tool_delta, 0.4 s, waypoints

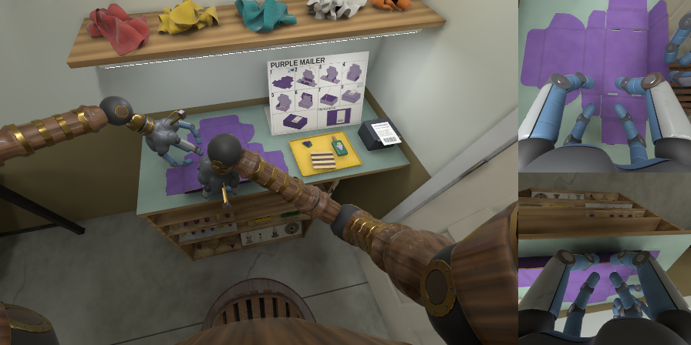R -145 695 401, -23 94 23, -82 -32 47, 35, tips 0 -27 179, 27 0 179, 0 27 179, -28 0 179. L -248 687 538, 54 83 15, 75 -39 -53, 61, tips 0 39 179, 39 0 179, -1 -41 179, -40 0 179. Base. Head -7 57. Camera 1643, 0 84 54, 100 0 0

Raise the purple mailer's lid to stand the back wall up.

R518512498502516504501i501499500m499501501r500500500 L505431454488538493499t500500500i500500500m500500500r500500500 B500500500
